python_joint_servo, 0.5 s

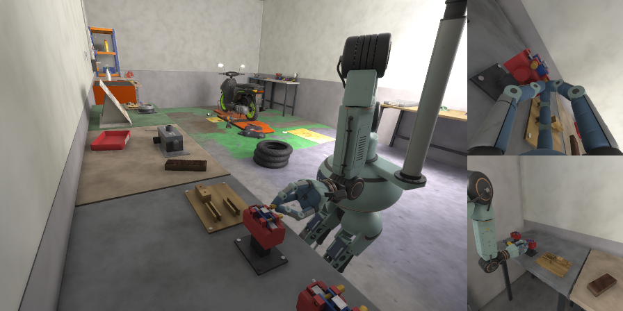R joints -47 47 131 31 -95 57, 440 326 109, 96 28 0, 24 -83 50, 0, tips 0 -8 146, 7 5 146, -6 4 146. Torso joints 285. Base. Camera 658 754 428, -21 -90 -38, -98 21 4
arm.servo_j([-0.820, 0.816, 2.283, 0.535, -1.658, 0.986])
arm.gripper.move(0.000)
arm.move_thumb(0.000, -0.008, 0.146)
arm.move_index(0.007, 0.005, 0.146)
arm.move_middle(-0.006, 0.004, 0.146)
torso.move(0.285)
base.move(0.000, 0.000, 0.000)

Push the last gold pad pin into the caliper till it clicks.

arm.servo_j([-0.786, 0.820, 2.216, 0.500, -1.601, 0.959])
arm.gripper.move(0.001)
arm.move_thumb(0.000, -0.003, 0.144)
arm.move_index(0.001, 0.000, 0.142)
arm.move_middle(0.000, -0.001, 0.142)
